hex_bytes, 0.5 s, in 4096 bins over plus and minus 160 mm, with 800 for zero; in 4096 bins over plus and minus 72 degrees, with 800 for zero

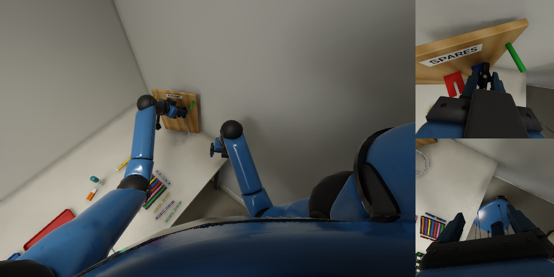R 71 730 353, -5 100 6, 99 6 -11, 94. L -138 675 568, 42 76 50, 77 0 -64, 31. Camera 931, 0 86 52, 100 0 0

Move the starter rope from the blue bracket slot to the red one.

8008008008008008000008048127C38048007FBFF3
